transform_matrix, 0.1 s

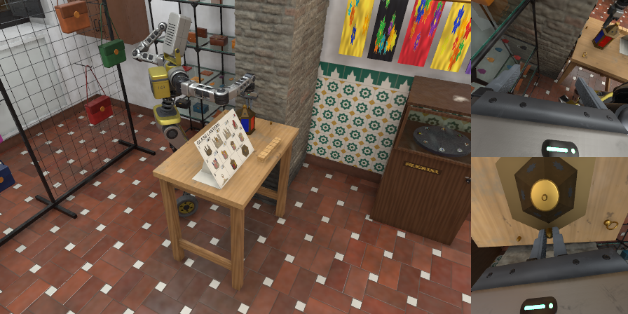R 472 -306 151, 0 0 -100, -77 63 0, 14. L 205 335 406, 66 -41 -63, -58 -81 -9, 110. Base. Camera -317 -2187 1223, 28 76 -59, 94 -35 -1
right matrix: -0.633 -0.774 0.002 0.472 -0.774 0.633 0.000 -0.306 -0.001 -0.001 -1.000 0.151; gripper: 0.014
left matrix: 0.476 -0.582 0.660 0.205 -0.424 -0.809 -0.407 0.335 0.771 -0.086 -0.632 0.406; gripper: 0.110
base: 0.000 0.000 0.000

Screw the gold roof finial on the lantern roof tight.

right matrix: -0.648 -0.762 0.002 0.472 -0.762 0.648 0.000 -0.306 -0.001 -0.001 -1.000 0.151; gripper: 0.000
